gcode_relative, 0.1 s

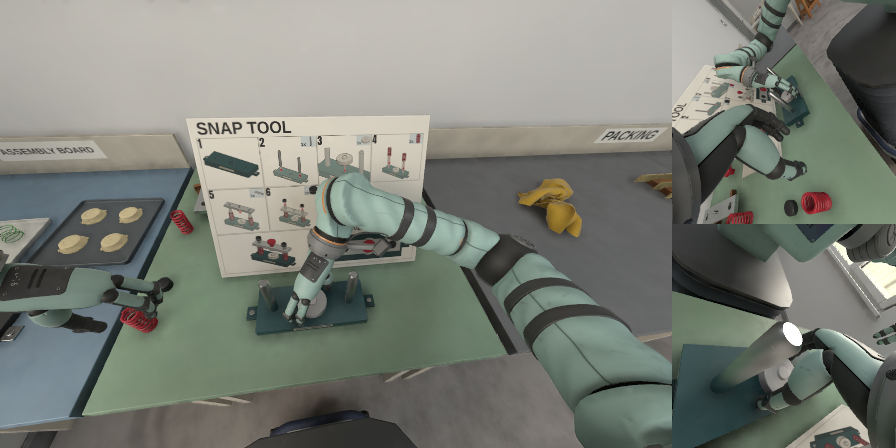R 383 -12 832, -2 0 -100, -69 72 1, 66, tips 12 -1 104, 18 78 106, 4 78 105. L 355 229 934, 0 0 -100, -26 97 0, 43, tips 13 -11 105, 18 -67 105, 3 -68 106. Base. Camera 220 -12 1242, 64 -13 -76, -15 -99 4

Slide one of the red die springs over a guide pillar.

T1 G91 G1 X-0.1 Y-0.1 Z2.3 A0.0 B0.0 C0.0 S67.2
T2 G91 G1 X2.0 Y-0.1 Z-1.2 A-0.1 B0.0 C-0.5 S44.1
T2 M100 (index) 0.0 -1.0 0.0
T2 M100 (middle) 0.0 -1.0 0.0
